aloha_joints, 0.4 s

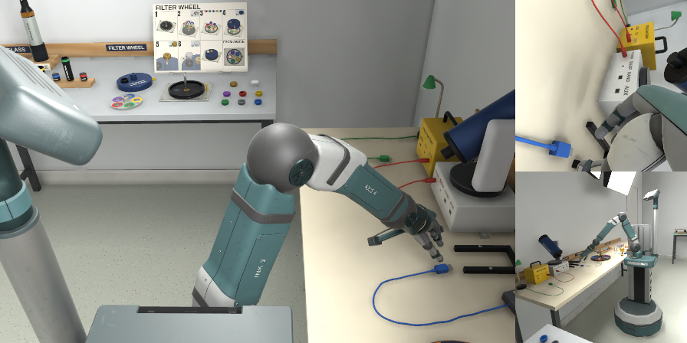R joints 55 17 119 -5 -50, 370 -466 68, -17 -55 -82, 95 -30 0, 19, tips 15 23 124, 15 70 125, 6 43 75. Torso joints 478. Base. Camera -427 -105 843, 82 5 -57, 3 -100 -3
[0.954, 0.288, 2.082, -0.081, -0.864, 0.20, 0.015, 0.023, 0.124, 0.015, 0.070, 0.125, 0.006, 0.043, 0.075, 0.478, 0.000, 0.000, 0.000]

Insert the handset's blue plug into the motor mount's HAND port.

[0.956, 0.288, 2.083, -0.081, -0.865, 0.20, 0.015, 0.023, 0.125, 0.015, 0.070, 0.125, 0.006, 0.043, 0.075, 0.478, -0.005, 0.000, -0.002]
